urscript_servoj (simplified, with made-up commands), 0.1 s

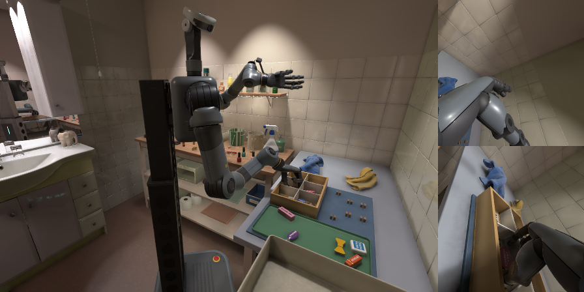R joints 5 13 -48 95 -36 -66 46, 522 -66 45, 24 -32 -92, 97 17 19, 33, tips 17 12 123, 27 81 125, 6 44 74, -13 40 66. L joints 39 62 -10 137 -147 64 -21, 532 66 567, 59 -79 14, -79 -54 30, 96, tips 17 13 122, 29 -106 123, 6 -107 125, -18 -107 121. Torso joints 763. Base. Camera 32 -875 552, 13 94 -32, 99 -14 -1
right: servoj([0.0940, 0.2276, -0.8394, 1.6520, -0.6256, -1.1557, 0.7998])
right: rq_move(166)
right: set_thumb([0.017, 0.012, 0.123])
right: set_index([0.027, 0.081, 0.125])
right: set_middle([0.006, 0.044, 0.074])
right: set_ring([-0.013, 0.040, 0.066])
left: servoj([0.6801, 1.0890, -0.1723, 2.3960, -2.5576, 1.1131, -0.3714])
left: rq_move(0)
left: set_thumb([0.017, 0.013, 0.122])
left: set_index([0.029, -0.106, 0.123])
left: set_middle([0.006, -0.107, 0.125])
left: set_ring([-0.018, -0.107, 0.121])
set_torso([0.763])
set_base([0.000, 0.000, 0.0000])

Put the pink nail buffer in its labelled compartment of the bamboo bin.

right: servoj([0.1002, 0.2399, -0.8106, 1.7839, -0.5386, -1.2345, 0.7041])
right: rq_move(165)
right: set_middle([0.006, 0.044, 0.075])
left: servoj([0.6821, 1.0882, -0.1733, 2.3956, -2.5578, 1.1144, -0.3717])
set_base([0.000, 0.000, -0.0001])
